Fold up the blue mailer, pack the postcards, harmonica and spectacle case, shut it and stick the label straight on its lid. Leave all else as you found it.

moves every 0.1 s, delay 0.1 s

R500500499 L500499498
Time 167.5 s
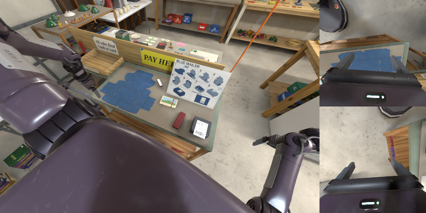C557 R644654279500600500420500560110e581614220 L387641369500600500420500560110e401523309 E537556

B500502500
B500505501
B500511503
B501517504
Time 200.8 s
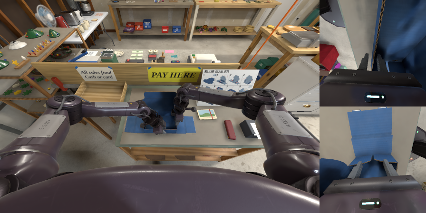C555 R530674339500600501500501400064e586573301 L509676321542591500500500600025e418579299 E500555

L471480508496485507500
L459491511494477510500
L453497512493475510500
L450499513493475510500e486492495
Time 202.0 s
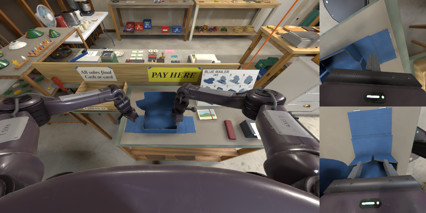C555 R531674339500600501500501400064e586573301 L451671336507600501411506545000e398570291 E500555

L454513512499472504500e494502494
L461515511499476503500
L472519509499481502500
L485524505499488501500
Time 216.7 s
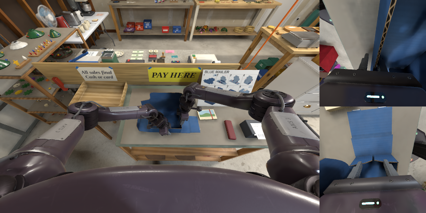C555 R539674341499600500498500400064e590573299 L518683322542591499501500600025e427586299 E500555

L491452499500498500500
L480462501497492502500e477480502
L465475503493483505500e474484497
L453484505491478507500e471489492
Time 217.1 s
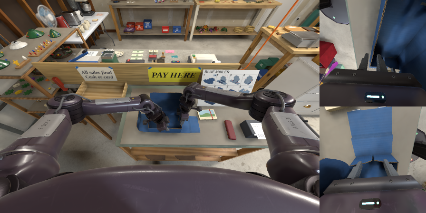C555 R539674341499600500498500400064e591572299 L512667323540592501491503600018e419579300 E500555

L448488505491476507500e470490489
L447490506491475507500e472489488
L447490507491476507500e475489488
L449493509490474505500e477492487
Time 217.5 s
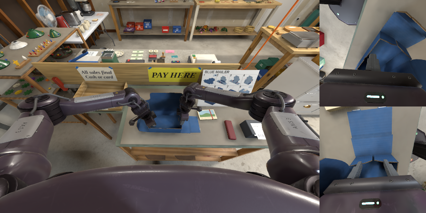C555 R539674341500600500498500400064e591573299 L489662325529596501455513588000e406574295 E500555

L452496513489471501500e477496484
L455500519488468497500e479498483
L457503524486465494500e483500484
L459505527486464492500e487502486
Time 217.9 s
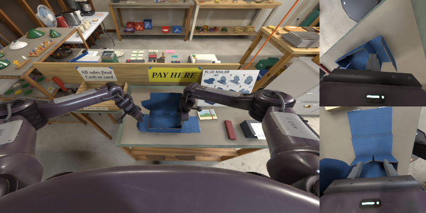C555 R539674341500600500498500400064e591573299 L468661332530595498421527555000e395572288 E500555

L460507527487464491500
L468513522489470490500
L481522514492482487500
L494531508496492484500
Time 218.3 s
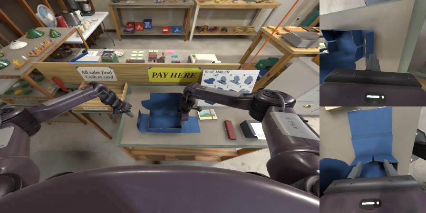C555 R539674341500600500498500400064e591572299 L452665343546589498411546506000e391574282 E500555

L502537503499497483500
L509535500500499485500
L517526500501500488500
L518515501501500493500
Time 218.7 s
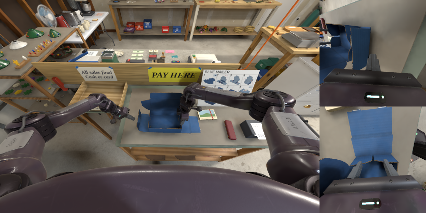C555 R539674341500600500498500400064e591572299 L455681344568574498426568500000e399586283 E500555

L510506500
hold
hold
L501500500
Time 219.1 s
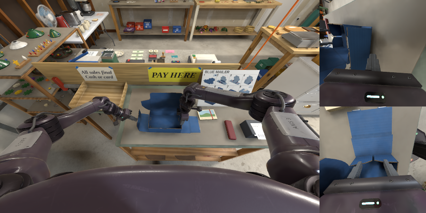C555 R539674341500600500498500400064e591572299 L457683344569572499428569501000e400587284 E500555

hold
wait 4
L502499500
hold
L501500500
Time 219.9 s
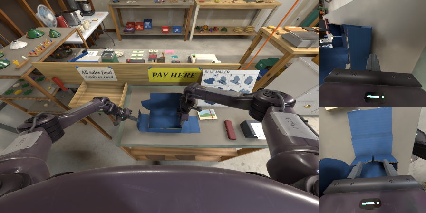C555 R539674341500600500498500400064e591572299 L457683344569572499428569501000e400587284 E500555

hold
L502500500
L507499501501501499500
L512498502503501497532
L516493503506501493500
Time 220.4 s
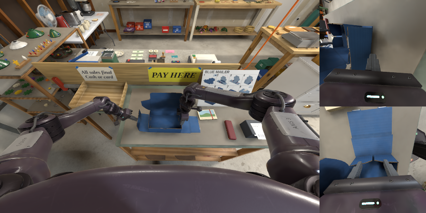C555 R539674341500600500498500400064e591573299 L458683345570572499428570502000e401587284 E500555

L518487503508501491540
L521484503510500494540
L525484504510500498540e491500491
L526486503508500500530e495499495
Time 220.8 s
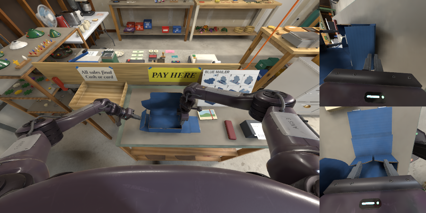C555 R539674341500600500497500400064e591573299 L467677346576564507436576512022e397589279 E500555

L527487502505499502521e498500498
L525490500503498506500
L521493499501498508500
L513496499500499506500
